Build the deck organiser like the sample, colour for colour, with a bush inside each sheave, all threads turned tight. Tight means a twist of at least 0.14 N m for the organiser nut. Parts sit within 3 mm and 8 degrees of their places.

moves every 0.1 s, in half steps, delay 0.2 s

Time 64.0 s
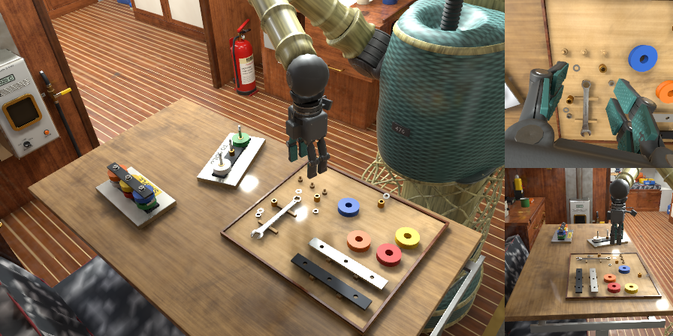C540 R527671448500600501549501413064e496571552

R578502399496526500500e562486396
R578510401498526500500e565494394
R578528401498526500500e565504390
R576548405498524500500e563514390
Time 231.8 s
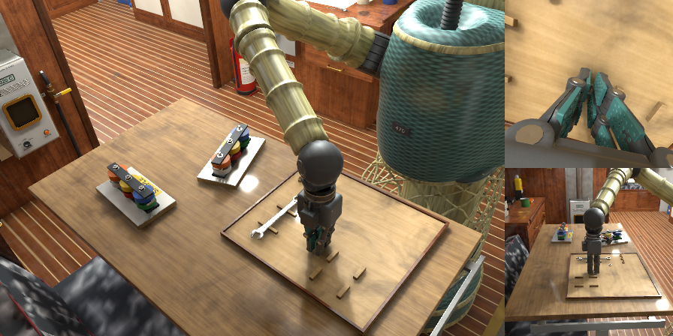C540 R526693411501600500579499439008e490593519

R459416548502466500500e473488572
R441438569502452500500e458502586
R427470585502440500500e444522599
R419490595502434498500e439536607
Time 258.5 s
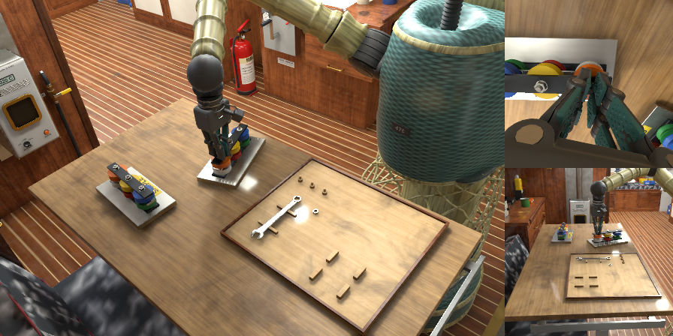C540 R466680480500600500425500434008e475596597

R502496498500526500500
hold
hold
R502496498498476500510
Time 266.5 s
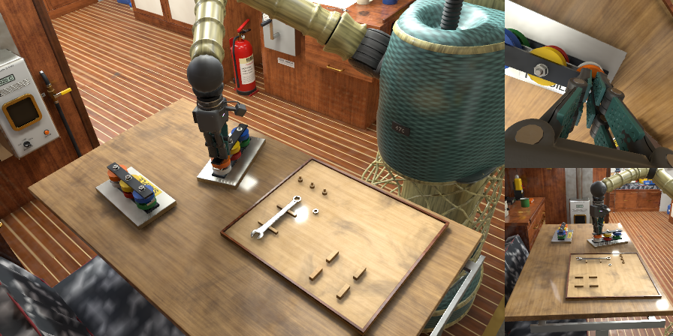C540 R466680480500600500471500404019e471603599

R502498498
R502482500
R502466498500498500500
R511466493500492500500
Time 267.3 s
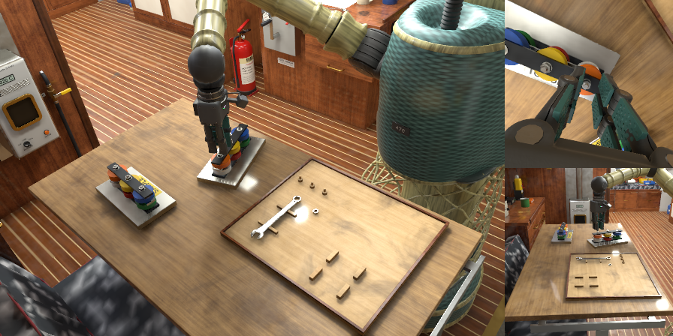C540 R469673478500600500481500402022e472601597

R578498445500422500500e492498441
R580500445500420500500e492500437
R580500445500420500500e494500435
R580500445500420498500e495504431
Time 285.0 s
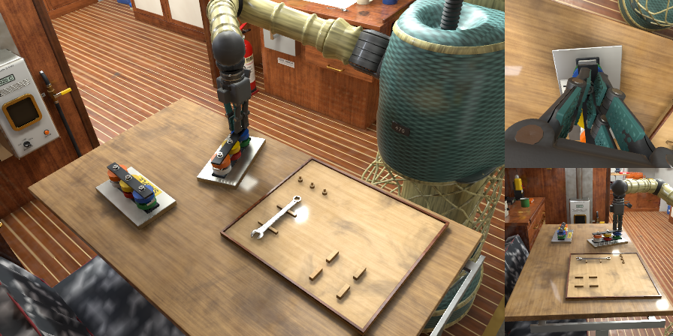C540 R478679510500600499559500419008e470633630

R502496500502604500500
R502496500500604500500
R502496500500606502500e504488500
R502496500500606500500
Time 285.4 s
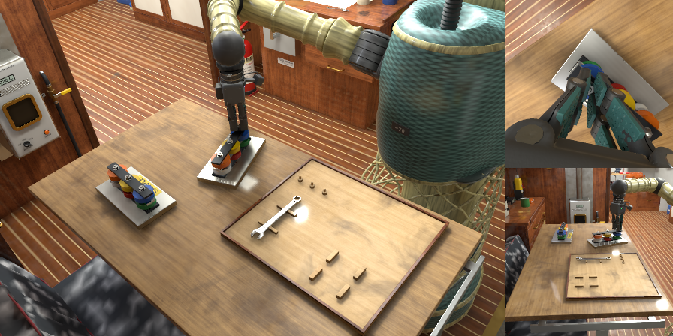C540 R478679510500600499484499401008e471631630

R502496500500604500500
R502496500500604500500e504488498
R502496500500578500500
R502496498500536500500
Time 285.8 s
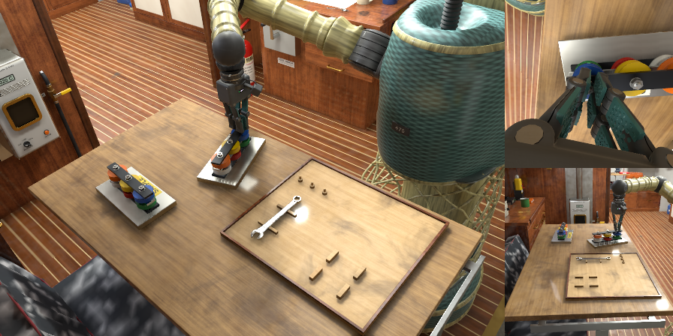C540 R477679510500600500419500442008e471628630

hold
hold
R502496498500476500510
R502496500500452500500
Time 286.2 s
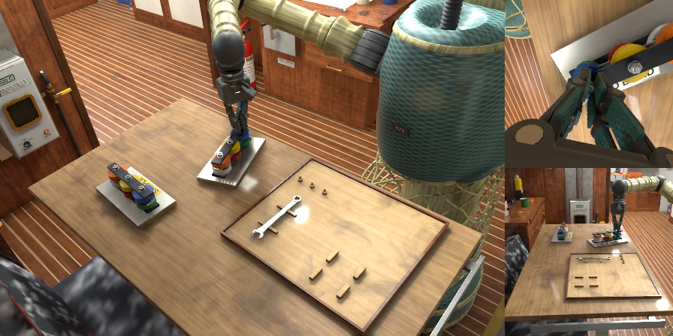C540 R477679510500600500410500456008e472628630

R502496500500428500500e496512500
R502500498500408500500
R500502498500400500500
R500500500500400500500e496514500
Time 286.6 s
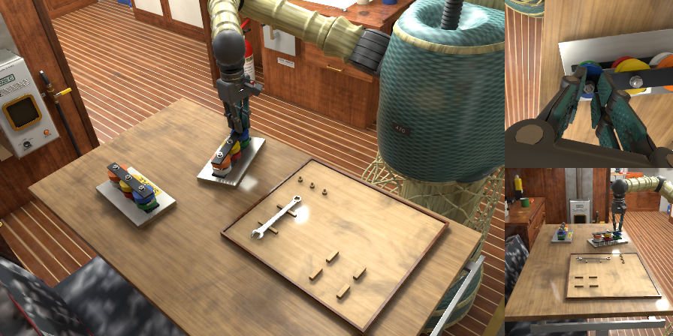C540 R478679510500600500444500417018e471629630

R502498500500398500500
R500500500502398500500
R500500500502400500500e496510500
R502500498500400500500
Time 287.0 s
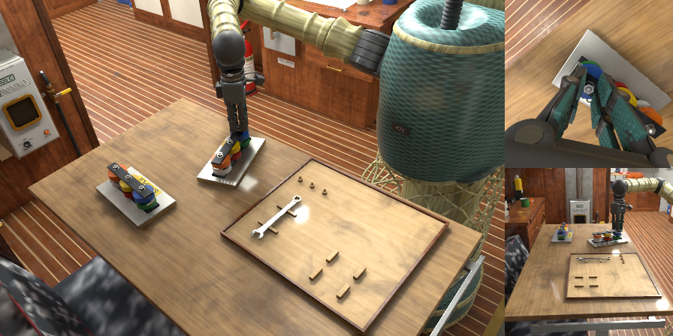C540 R478679510500600500517500401018e470631630

R500500500500400498500e496514500
R500500500500398500500
R500500498500398500500e496512498
R502498498500400500500
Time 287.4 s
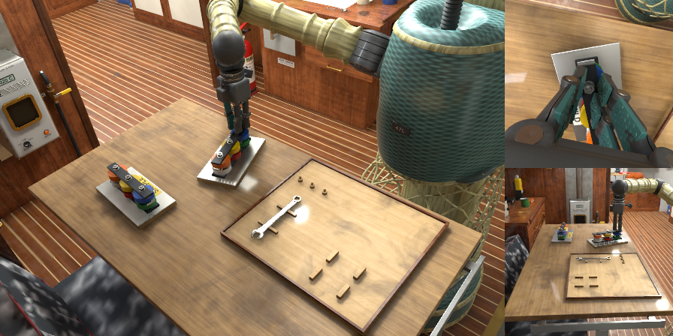C540 R477679510500600500580500440018e470634629

R502500500502400500500
R502498500500398500500e496510498
R502498498500398500500
R500502498500400500500
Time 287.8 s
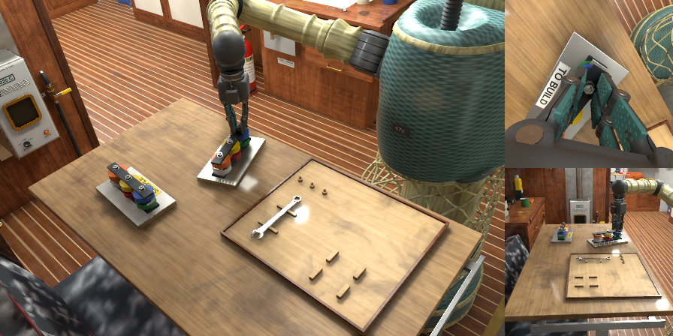C540 R478679510500600500599500512018e469636629

R500500498500400500500e496512498
R502498500500398500500
R500500500500398500500
R500500500500400500500e498508498
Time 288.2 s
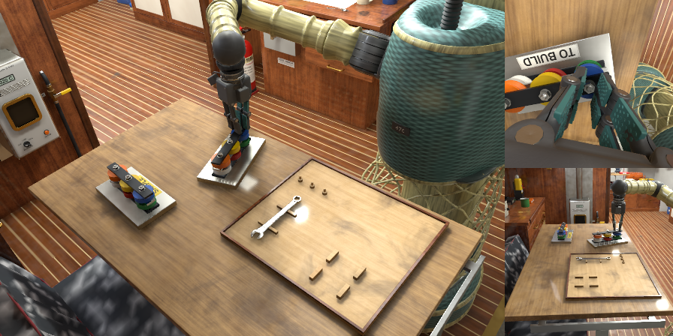C540 R478679510500600500564500577018e468638629

R502500500502400500500
R502500500502400500500e494514495
R502498498500398500500
R500500498500398498500
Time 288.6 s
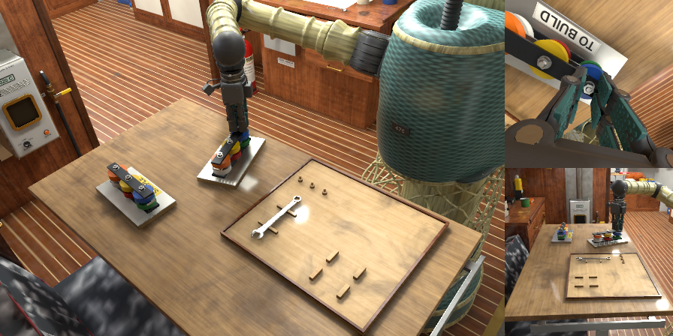C540 R478679510500600500494500600018e467640628

R500500500500400500500
R500500500500400500500e498510500
R502498500500398500500
R500500498500398500500e496512498
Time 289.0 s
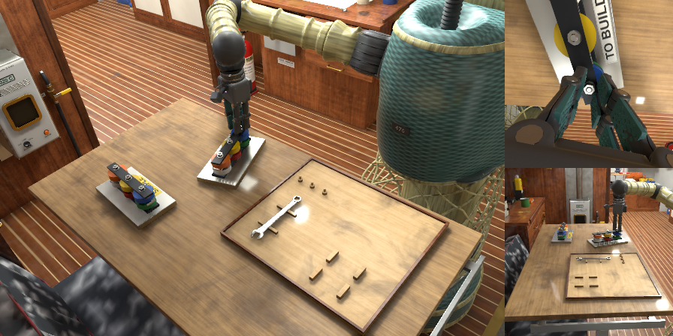C540 R478679510500600500427500568018e467641628

R500500498500418500500
R502500500500458500500
R502498500
hold
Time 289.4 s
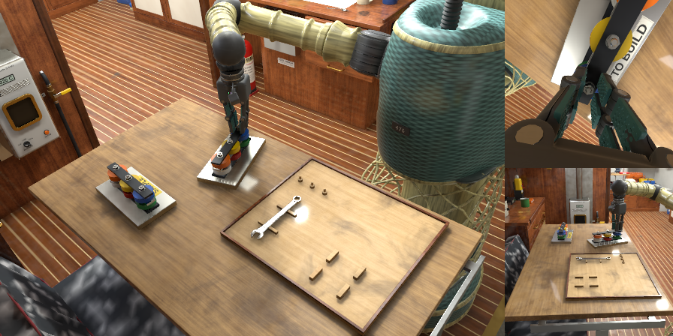C540 R478679510500600500402500518018e467643628

hold
R500500498500528500482
R500500498500558500500
R502500498500582500500e500498498
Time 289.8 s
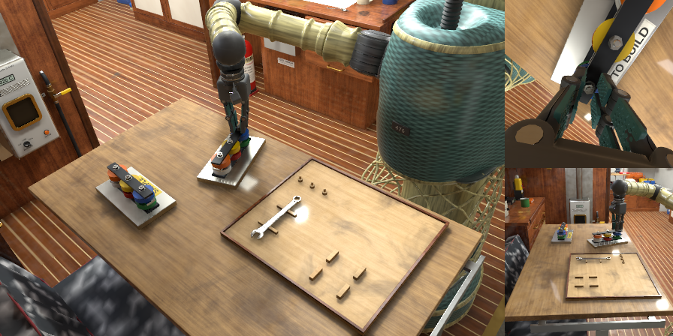C540 R478679510500600500403500526016e467643628

R500498498500598500500
R500498498500604500500
R500498498500604500500e502492500
R500498498500606500500
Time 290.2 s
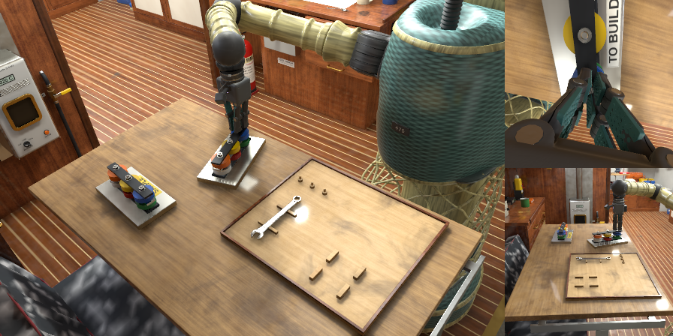C540 R478679510500600500441500581006e467641628

R500498498500606502500
R500498498500604502500e502492500
R500498498500604500500
R500498498500604502500
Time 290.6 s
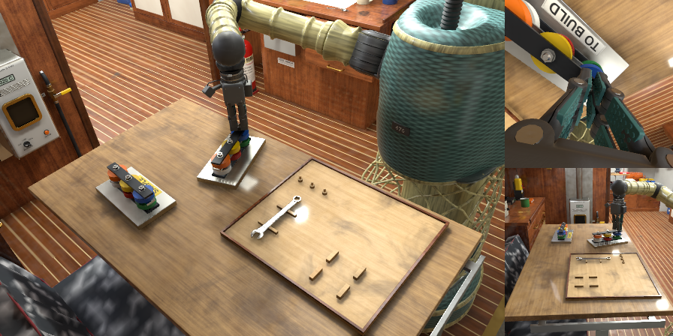C540 R478679510500600500516500599006e468639628

R500498498500604502500e502492500
R500498498500606500500
R500498498500606500500
R500498498500604502500e502492500
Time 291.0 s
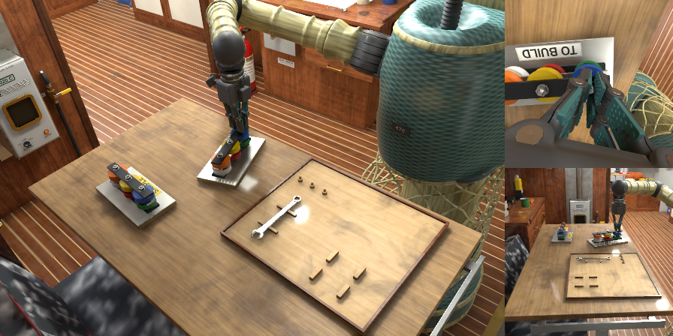C540 R478679510500600500581500558006e468637629

R500498498500604502500
R500498498500604500500
R500498498500606500500e502492500
R500498498500606502500
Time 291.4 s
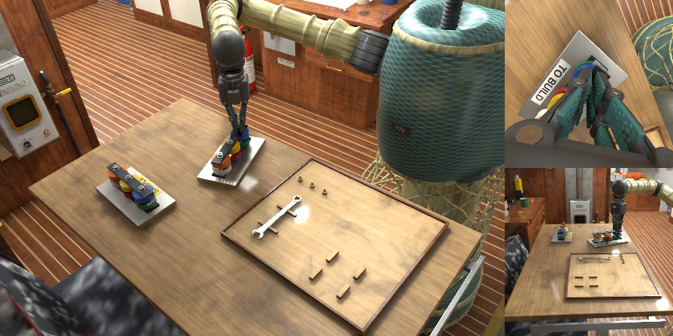C540 R478679510500600500599500483006e469635629

R500498498500604502500
R500498498500604502500e502494500
R500498498500604500500
R500498498500606500500
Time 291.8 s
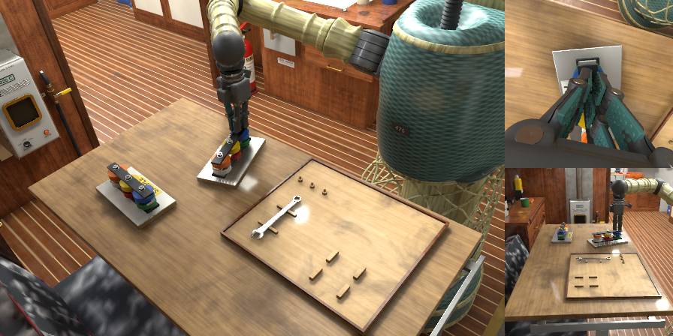C540 R478679510500600500558500418006e470633629

R500498498500606502500e504488502
R500498498500604502500
R500498498500604502500
R500498498500606502500e504490502
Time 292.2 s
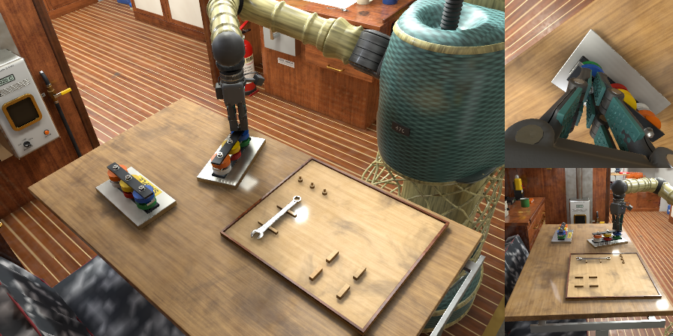C540 R478679510500600500483500402006e470631629

R500498498500606502500
R500498498500602502500e504488502
R500498498500574502500
R500498498500532502500
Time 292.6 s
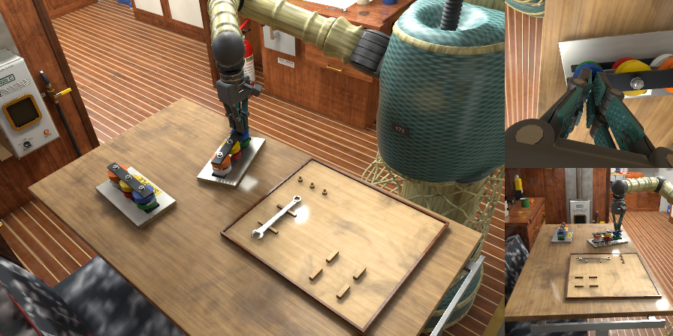C540 R478680510500600500418500442006e471628630

hold
hold
R500498498500478500512
R500498498500452500500e496510500
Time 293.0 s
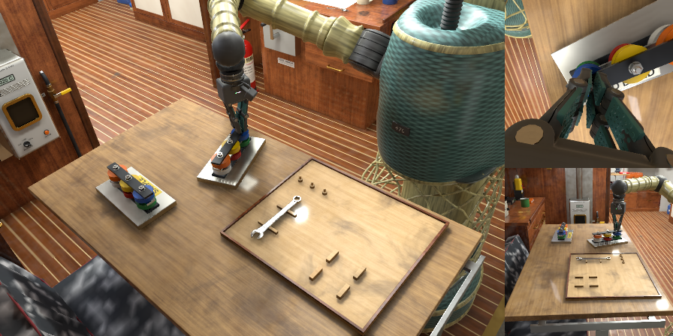C540 R478680510500600500411500455006e471628630

R500498498500426500500
R502500500500408500500
R502500500500400500500e496512502
R502500500500398500500
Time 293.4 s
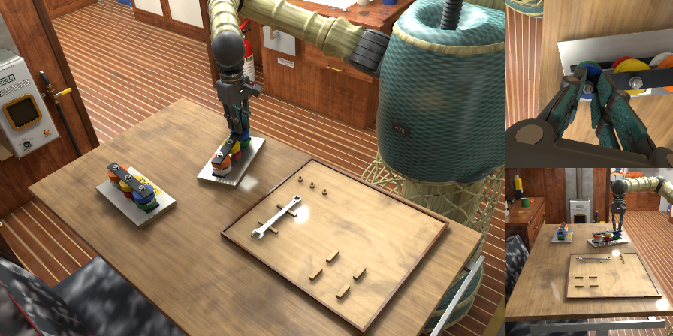C540 R477679510500600500444500417018e471629629

R500500500500398500500e496514500
R500500500500400500500
R500498498500400500500
R502498498500398500500e496512498
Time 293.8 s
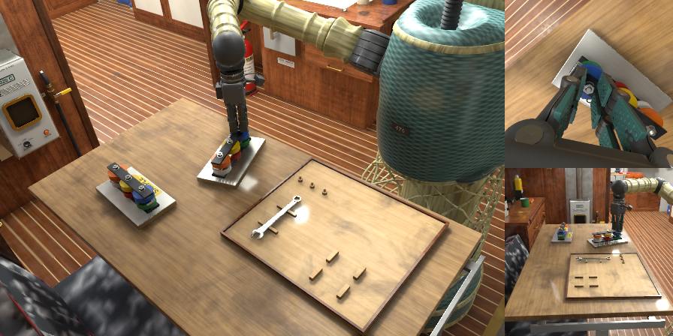C540 R478679510500600500517500401018e470632630

R502500498500398500500
R500500500500400500500
R500498500500400500500e496510498
R502500500502398500500
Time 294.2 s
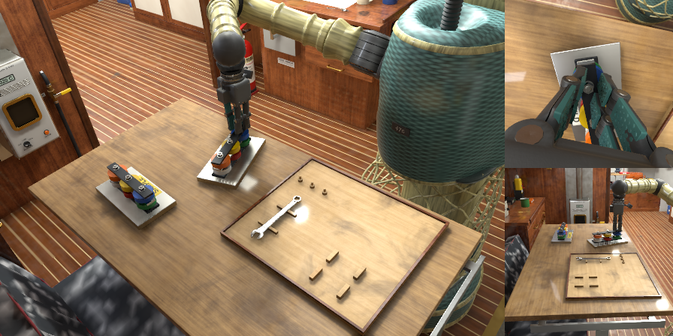C540 R477679510500600499580500440018e470634629

R500502500502400500500
R500500498500400500500e496512498
R502498498500398500500
R502500500500398500500
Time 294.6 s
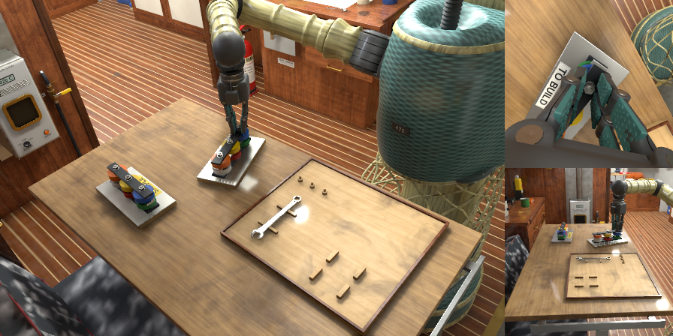C540 R477679510500600500599500511018e469636629

R502498500500400500500e498508498
R502500498500400500500
R500500498500398498500e496510496
R500498500500398500500
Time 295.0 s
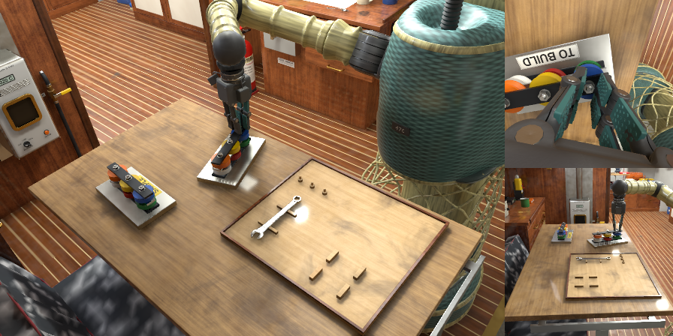C540 R478679510500600500564501577018e468638629

R500500500500400500500e496512496
R502500500500400500500
R500500498500400500500
R502500498500400500500e496510496
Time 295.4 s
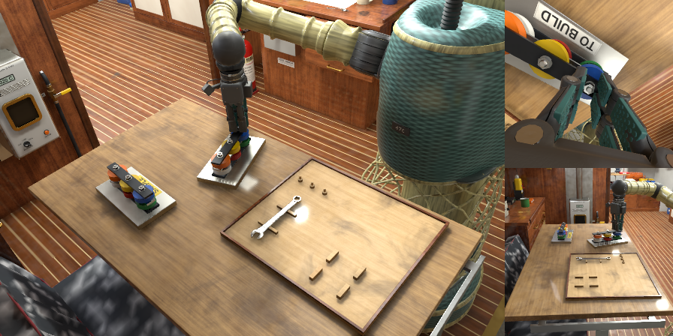C540 R477679510500600500493500600018e468640628

R502498498500398500500
R500500500500398500500
R500500500500400500500e498508498
R502500500500400500500
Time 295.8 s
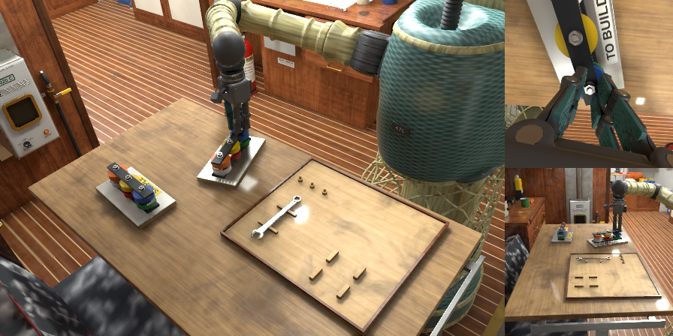C540 R477679510500600499426500568018e467641628

R500500500500418500500
R500498500500458500500e498506498
hold
hold
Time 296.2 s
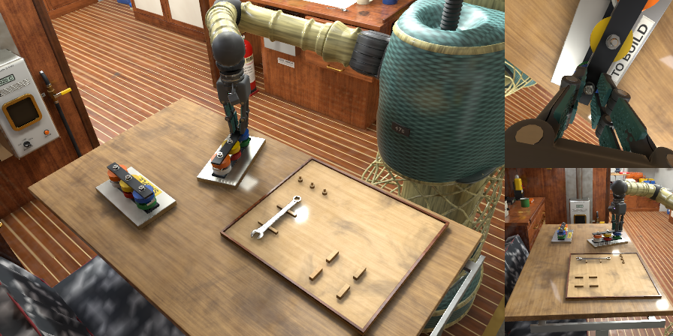C540 R478679510500600500402500518018e467643628

hold
R502500498500528500482
R502500498500558500500
R502498500500582500500e502494500
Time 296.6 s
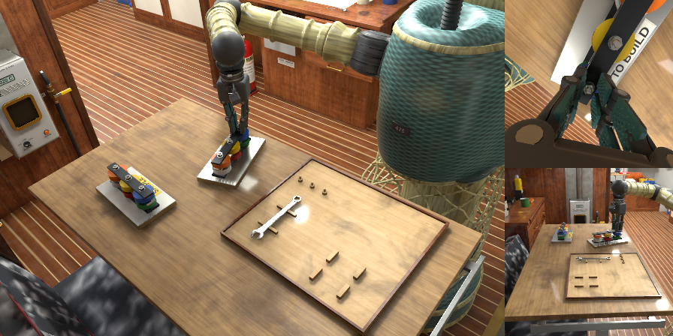C540 R478679510500600500403500526017e467643628

R502498498500596502500
R502498498500602502500
R502498498500606500500e502492500
R502498498500606500500
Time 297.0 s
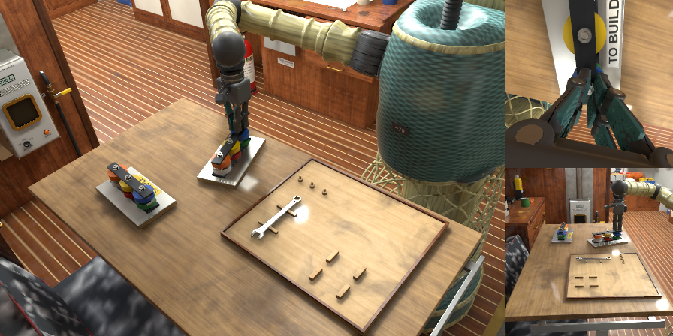C540 R477680510500600500441500581008e467641628

R502498498500606500500e500496498
R502498498500604500500
R502498498500604500500
R502498498500604500500e502492498
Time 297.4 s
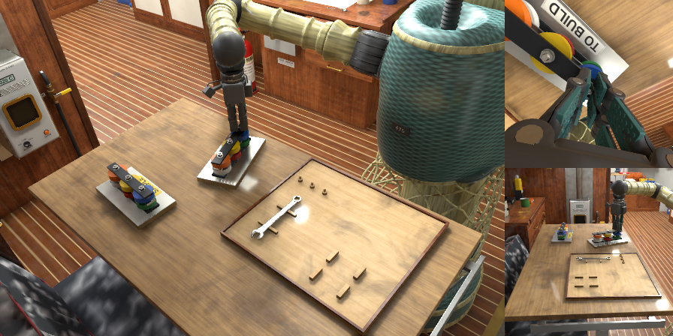C540 R478680510500600500516500599008e468640629

R502498498500606500500
R502498498500606500500
R500498498500606502500e502490500
R500498498500604502500
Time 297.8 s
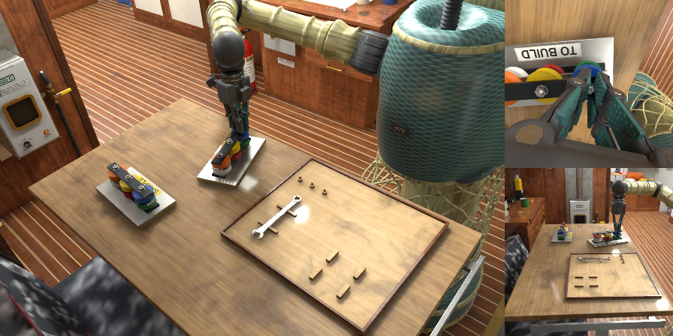C540 R478680510500600500582500558008e468637629

R500498498500604500500
R500498498500604500500e502494500
R500498498500606502500
R500498498500606502500
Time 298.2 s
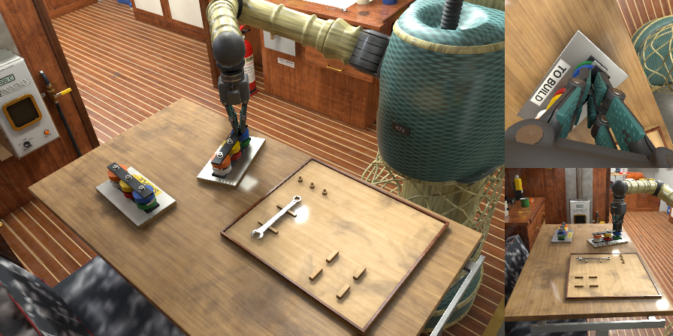C540 R478680510500600500599500483008e469636629

R500498498500604502500e502492500
R500498498500604500500
R500498498500606500500
R500498498500606502500e504488502
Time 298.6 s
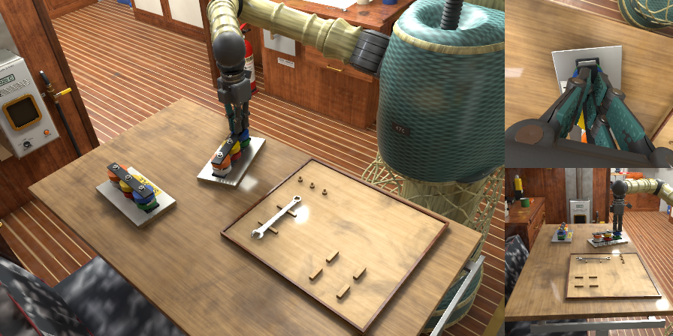C540 R478680510500600500557500418008e469634629

R500498498500604502500
R500498500500604500500e504492502
R500498500500604500500
R500498500500606502500e504490502
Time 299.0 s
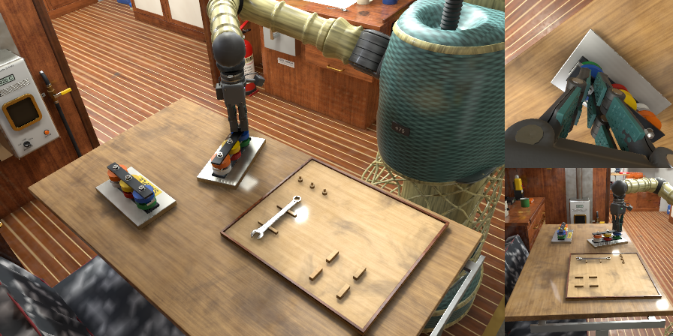C540 R478680510500600500482500402008e470631629

R500498500500606502500
R500498500500604500500e504490500
R500498500500572500500
R502498500500532500500
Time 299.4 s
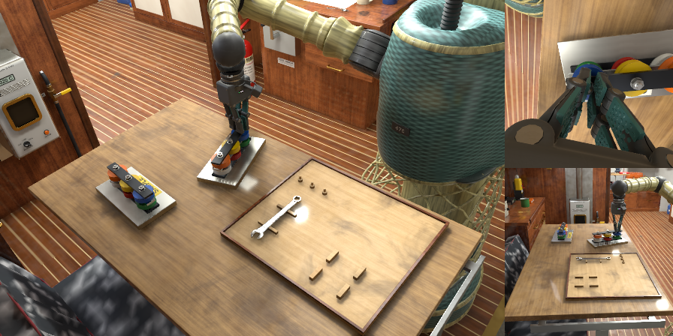C540 R478680510500600500418500443008e471629630

hold
hold
R502498500500476500510
R502498500500450500500
